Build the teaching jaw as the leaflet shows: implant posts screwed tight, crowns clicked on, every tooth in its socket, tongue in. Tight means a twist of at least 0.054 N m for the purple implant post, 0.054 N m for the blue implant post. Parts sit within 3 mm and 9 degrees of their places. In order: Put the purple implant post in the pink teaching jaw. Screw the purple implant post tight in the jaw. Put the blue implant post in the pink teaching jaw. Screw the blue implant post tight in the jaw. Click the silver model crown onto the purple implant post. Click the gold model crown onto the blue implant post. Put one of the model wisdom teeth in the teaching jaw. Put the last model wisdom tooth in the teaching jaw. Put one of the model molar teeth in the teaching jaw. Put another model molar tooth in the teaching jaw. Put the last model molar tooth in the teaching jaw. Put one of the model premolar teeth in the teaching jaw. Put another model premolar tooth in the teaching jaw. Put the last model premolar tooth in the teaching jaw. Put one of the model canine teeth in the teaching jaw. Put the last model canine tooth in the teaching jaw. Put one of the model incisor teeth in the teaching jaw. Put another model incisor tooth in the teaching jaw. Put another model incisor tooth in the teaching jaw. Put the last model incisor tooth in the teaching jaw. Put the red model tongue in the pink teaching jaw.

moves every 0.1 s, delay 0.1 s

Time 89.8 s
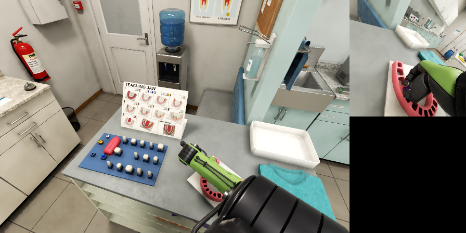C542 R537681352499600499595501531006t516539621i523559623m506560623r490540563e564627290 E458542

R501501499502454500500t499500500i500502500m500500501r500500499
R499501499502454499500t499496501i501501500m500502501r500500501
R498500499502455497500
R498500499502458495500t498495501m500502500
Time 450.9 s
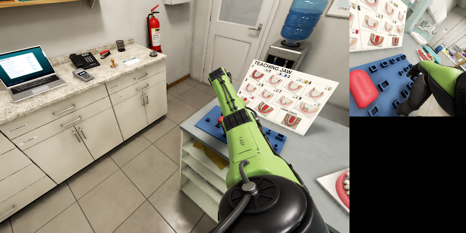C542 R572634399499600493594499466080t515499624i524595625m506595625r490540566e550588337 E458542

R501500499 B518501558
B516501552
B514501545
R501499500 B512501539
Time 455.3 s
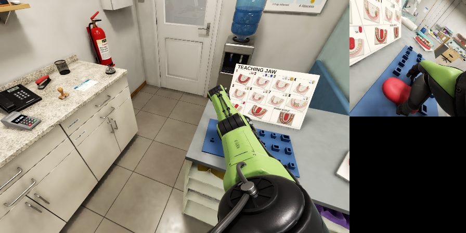C542 R574656399499600498594500465080t515499624i524595625m506595625r490540566e546592336 E458542

R499514500503500499500
R499507500
hold
hold
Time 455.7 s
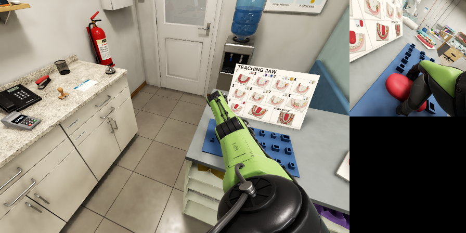C542 R574661399501600501594500465080t515499624i524595625m506595625r490540566e545595335 E458542

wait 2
Rt500507500i500494500m500495500
hold
Rt500506500i500494500m500495500
Rt500506500i500494500m500495500
Rt500506500i500494500m500495500
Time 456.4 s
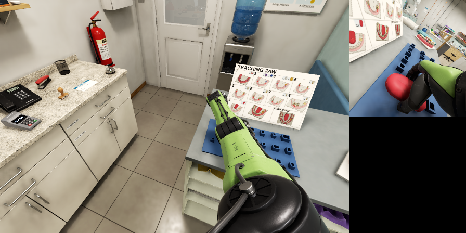C542 R574661399501600501594500465068t515506624i523588625m506590625r490540566e545595335 E458542

Ri500494500m500495500
Rt499500500i500495500m500495500
Ri500495500m500495500
Ri500495500m500495500
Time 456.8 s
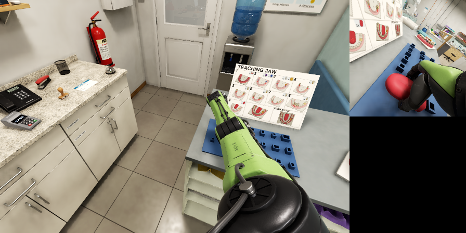C542 R574661399501600501594500465058t515510624i523581625m506584625r490540566e545595335 E458542

Ri500501500m500495500
Ri500501500m500495500
Rt500502500i500499500m501500500
Rt501512500i500494500m500496499r500500499
Rt501522498i499489499m500491498r500500497
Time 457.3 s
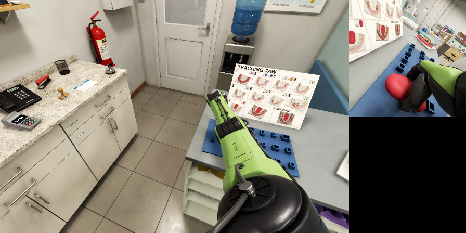C542 R574661399501600501594500465055t515510624i524580625m506580625r490540566e545595335 E458542

Rt502528495i499487498m500487496
Rt502526496i499487498r500500497
R500497500499500500500t502527495i499485497m499485496r500500497
R501491500498500501500i499485498
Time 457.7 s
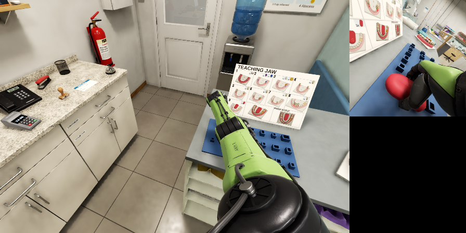C542 R574661399501600501594500465053t515512624i524579625m507579625r490540562e545595335 E458542

R501481501497500501500r500500497
R500472501496500501500
R500464500496500501500i499486498m500486497r500501497
R500459500496500501500
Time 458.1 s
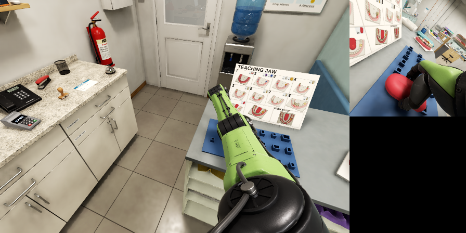C542 R574650399499600496594500465052t515511624i524579625m506579625r490541559e547591336 E458542

R500458500
R500462499498500500500t501527495r500501498
R500474498
R500488499
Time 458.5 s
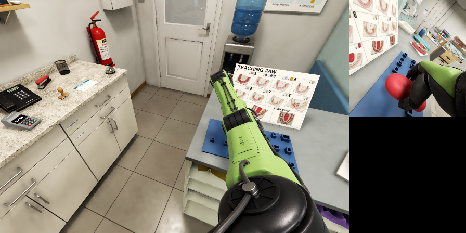C542 R574635399499600493594499465052t515511624i524579625m506579625r490542556e550588337 E458542

hold
hold
hold
hold
B498500503
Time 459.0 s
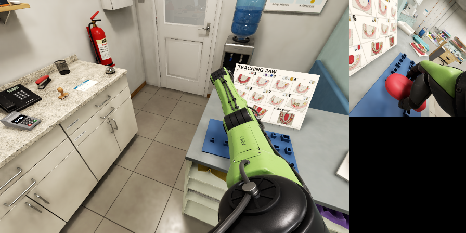C542 R574634399498600493594499465052t515511624i524578625m506579625r490542556e550588337 E458542

B492500511
B484500522
R499498498 B475499533
B467499543
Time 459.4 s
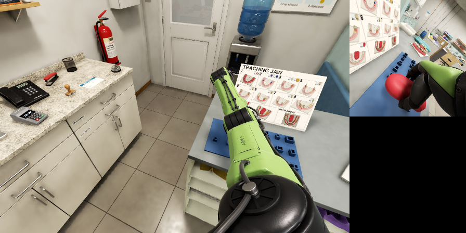C542 R574634399498600492594499465052t515511624i524579625m506579625r490542556e551587337 E458542

R499498498 B460498552
R500499499 B455498560
B450497567
B446497573
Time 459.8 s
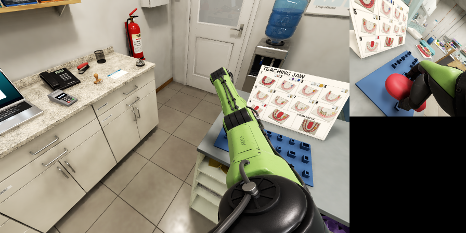C542 R574634399498600493594499465052t515511624i524578625m506579625r490542556e550588337 E458542

R499499499 B444496577
B443496578
B443496577
B445496574
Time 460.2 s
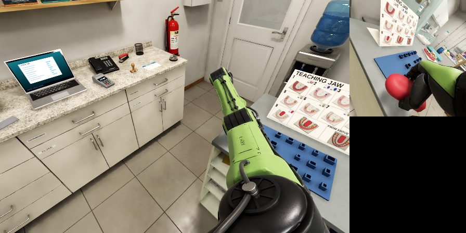C542 R573634399499600493594499465052t515511624i524578625m506579625r490542556e552588338 E458542

B449496570
R500499501 B453497564
B458497556
B464498548
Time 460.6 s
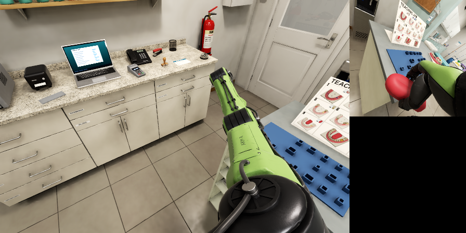C542 R573634399498600493594499465052t515511624i524578625m506579625r490542556e551588338 E458542

R500500501 B472499537
R501500501 B480499526
R501500501 B489499516
R501500501 B495499504
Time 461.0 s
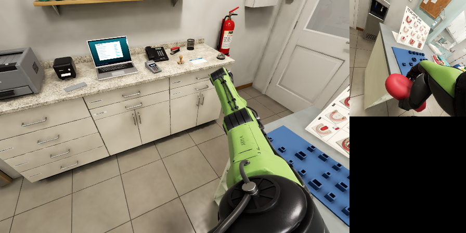C542 R573634399498600493594499466052t515511624i524578625m506579625r490542556e550588338 E458542

B494499492
B486500479
R502498498 B476500464
B468501450
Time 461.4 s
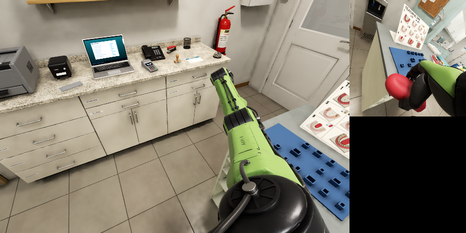C542 R575634398499600492594498465052t515511624i524578625m506579625r490542556e549588337 E458542

R504497497500501501500 B461502438
B456503429
R501499499 B451503424
B449504421
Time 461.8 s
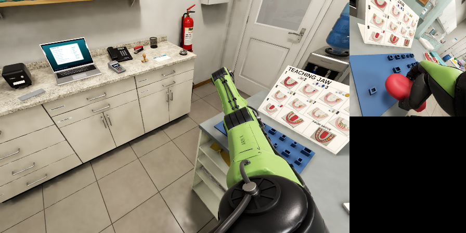C542 R575634398498600492594499465052t515511624i524578625m506579625r490542556e550587336 E458542

B449504420
B450504422
R498498500 B452504427
B456503434
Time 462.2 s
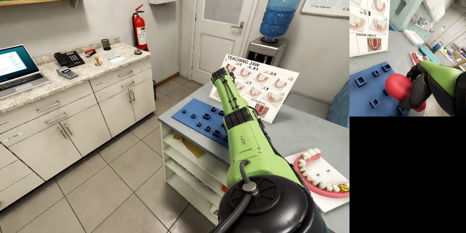C542 R574634399498600492594499465052t515511624i524578625m506579625r490542556e545587340 E458542

B463503444
R497499500 B470502455
R496499501500500499500 B478502468
B486501482
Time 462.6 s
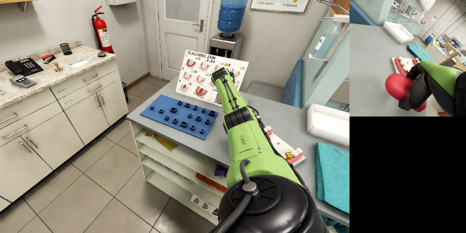C542 R574634399498600493594500465052t515511624i524578625m506579625r490542556e549587338 E458542

hold
R496500501
hold
hold
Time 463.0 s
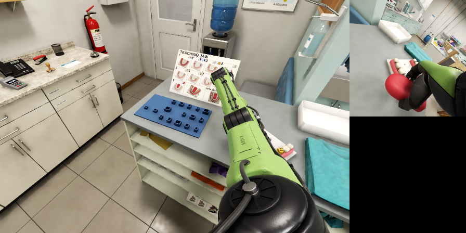C542 R574634399498600493594499465052t515511624i524578625m506579625r490542556e550587337 E458542

hold
R516498509505492495500
R531499520511482489500
R540500528513475485500t503527495r500501500
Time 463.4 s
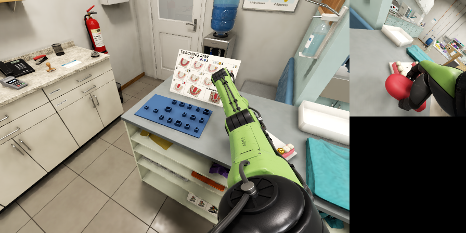C542 R579634402504600498596496473052t515511624i524578625m506579625r490542556e552588336 E458542

R542500531513470482500
R539499531512467481500
R533499529511465481500
R526499526509465482500
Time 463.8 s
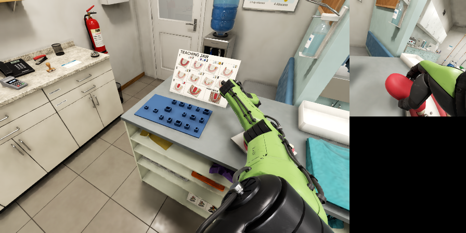C542 R598634417527593525593468520052t516511624i524578625m506578625r490543556e569592325 E458542

R520499523506466484500
R515499519504467487500
R511499515502467489500
R507499510500468491500
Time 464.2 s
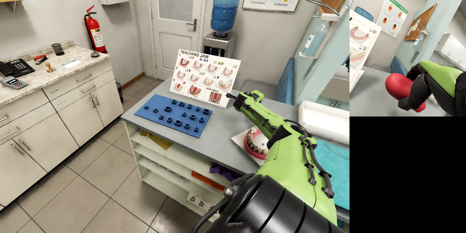C542 R605634426528586543569451553052t516511624i524578625m506578625r490543556e579589320 E458542

R504499506498469493500
R503498501496470495500t501528495m500487497
R502498497494471496500
R502499492492473497500
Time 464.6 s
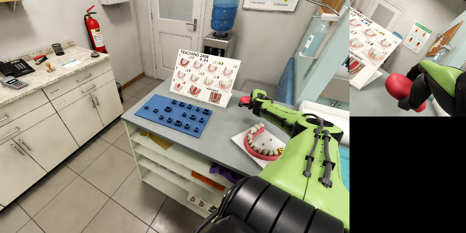C542 R606634428513586549528449581052t516511624i524578625m507578626r490543556e589577316 E458542

R502499487490474497500
R503499482489475498500
R505498476488477500500
R508498470486479501500
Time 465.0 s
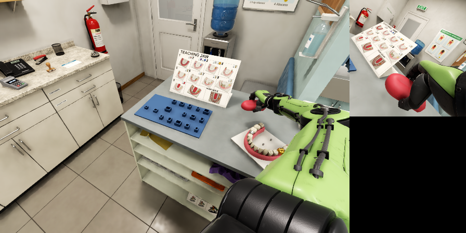C542 R608634420499593537493463593052t516511624i524578625m507579626r490543556e590570317 E458542

R510498464485480501500
R512498457484481501500
R514498450483482502500
R516498447484484503500
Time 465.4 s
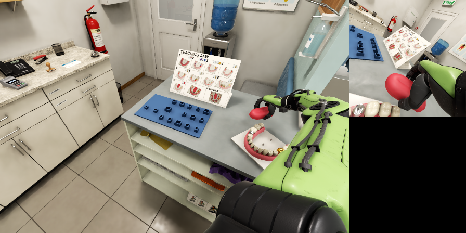C542 R613634401490599513467484593052t516511624i524578625m507579626r490543556e591567317 E458542

R516498447485487503500
R515499452488490503500
R511499462491493503500
R505499478494496502500
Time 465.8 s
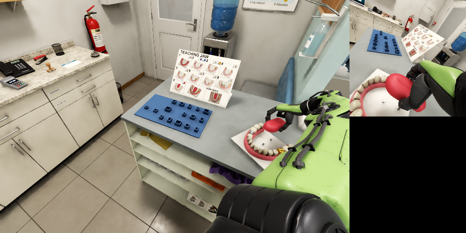C542 R618634383485599495453497588052t515511624i524578625m507579626r490543556e592568315 E458542

R501499492
hold
hold
hold
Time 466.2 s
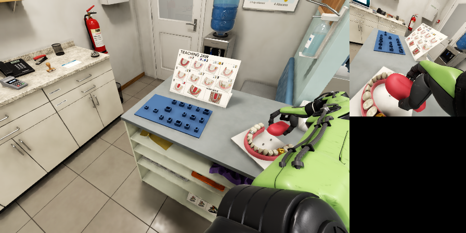C542 R619634379484598491452500587052t515511624i524578625m507579626r490543556e593568314 E458542

R500500499
hold
hold
hold
R495518501501499497500
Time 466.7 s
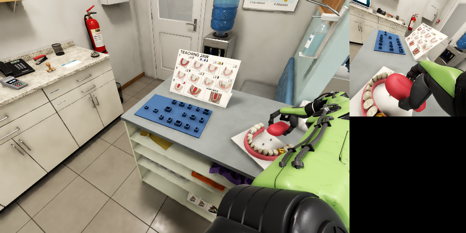C542 R619634379484598491452500587052t515511624i524578625m507579626r490543556e593568314 E458542

R490536502502499495500
R490541501503500494500
R494536500503501493500
R497527499503501494500
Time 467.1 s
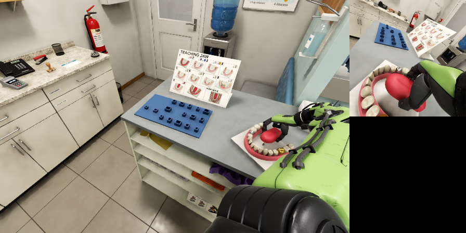C542 R616650379493600494451502587052t515511624i524578625m507579626r490543556e594570311 E458542

R498518499503500495500
R499509500
R500502500501500499500
R500499500
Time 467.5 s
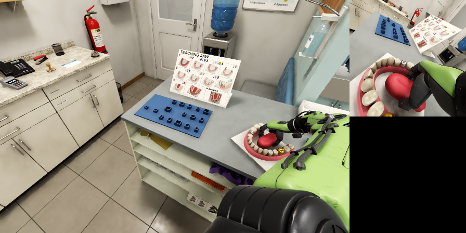C542 R616656379497600497452501588052t515511624i524578625m507579626r490543556e595571310 E458542

hold
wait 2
R500502501501500499500
R499504501502500498500
R499506500502499498500
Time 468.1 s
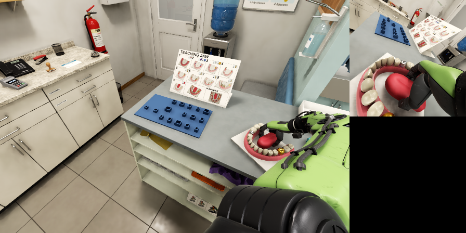C542 R616656379498600498452501587052t515511624i524578625m507579626r490543556e595572310 E458542

R499506500502500498500
R499503500501500498500
hold
hold
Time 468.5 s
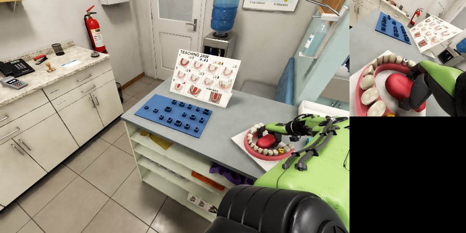C542 R615659379500600500451500587052t515511624i524578625m507579626r490543556e595572310 E458542

hold
hold
R499501500
R499503500501500499500
hold
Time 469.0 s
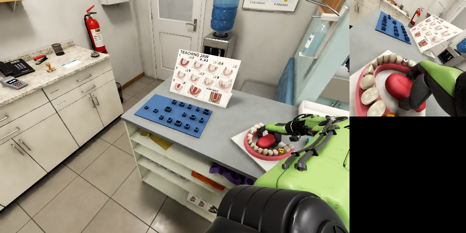C542 R615659379501600500451501587052t515511624i524578625m507579626r490543556e595572310 E458542

hold
R500503500t501521497i499490499m499490498
Rt500507500i500497500m500497500
Rt500499500i500501500m500501500
Rt500498500i500502500m500502500
R500502499t500498500i500504500m500504500
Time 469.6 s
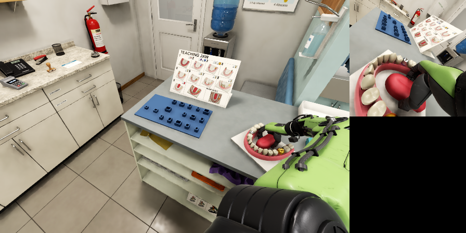C542 R616659380502600501451500587056t515509624i524579625m507579626r490543556e596572310 E458542

Rt500497500i500505500m500505500
Rt500494500i500511500m500511500r500498504
Rt500497500i500512500m500511500r500499505
Ri499510500m500510500r500499505
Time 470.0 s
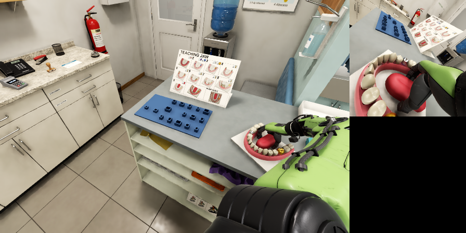C542 R616659380501600501451500587070t515504624i524589625m507587625r490542559e596572310 E458542

Rr500499505
Rt500501500i500499500r500499505
Ri500496500r500499504
Rt500504500i500499500m499500500
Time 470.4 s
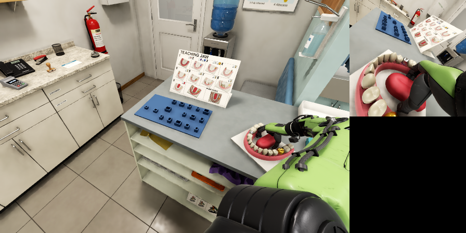C542 R616659380501600501451500587071t515504624i524591625m507589625r490541565e596573310 E458542

Rt500509500i500497500m500497500r500500499
Rt500511500i500497500m500495500r500500497
Rt500507500m500497500
R500500500i500497500m500496500r500500497
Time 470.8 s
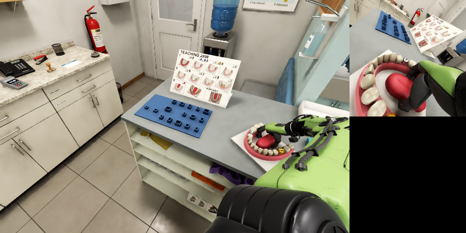C542 R616659380502600501451500587063t515509624i523589625m506585625r490540563e596572310 E458542

R500494500498500502500t500504500r500500497
R500485500497500504500t500503500i500499500r500501498
R501473501496500507500t500494500i500502500m500506500r500500505
R502462501495499509500t500492500
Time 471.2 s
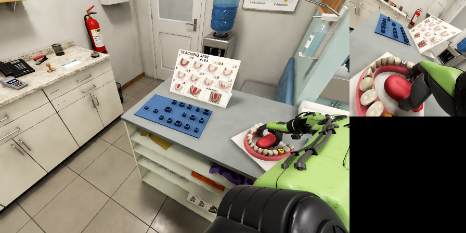C542 R615655379497600498451501587059t515511624i523587625m506582625r490541561e595572310 E458542

R505453500494499510500t500494500
R510449497495500508500
R524457491499500501500
R536468485503500495500t500501500
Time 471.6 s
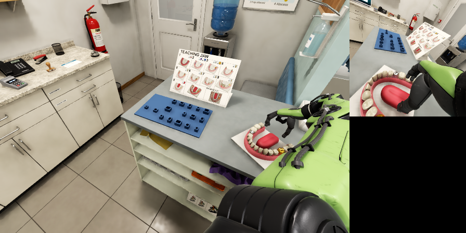C542 R621633378487599492450501587070t515504625i523589625m506589625r490541566e593568314 E458542

R538480483505501492500
R532486487505500492500
R518493493502500495500
hold
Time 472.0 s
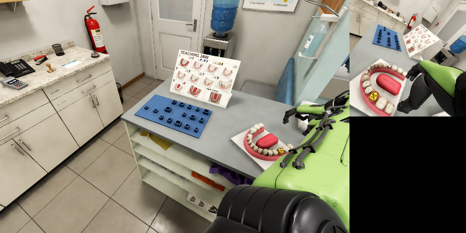C542 R634627373497600498451500587069t515505625i523589625m506589625r490541566e594570313 E458542

hold
hold
hold
hold
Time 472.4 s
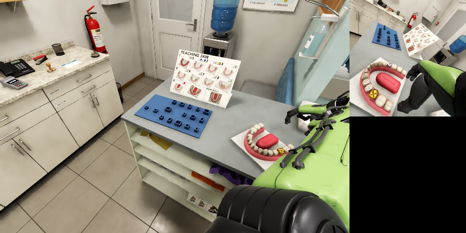C542 R635627373497600498451501587069t515505625i523589625m506589625r490541566e594570312 E458542

R500500500
hold
hold
hold
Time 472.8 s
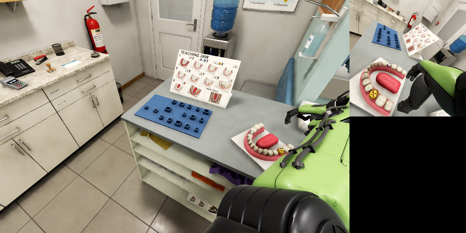C542 R634627373497600497451501587069t515505625i523589625m506589625r490541566e594569312 E458542

hold
hold
hold
hold
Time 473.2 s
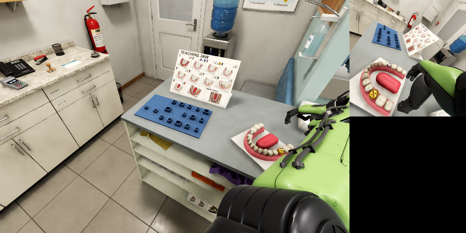C542 R634627373497600497451501587069t515505625i523589625m506589625r490541566e594570313 E458542

done
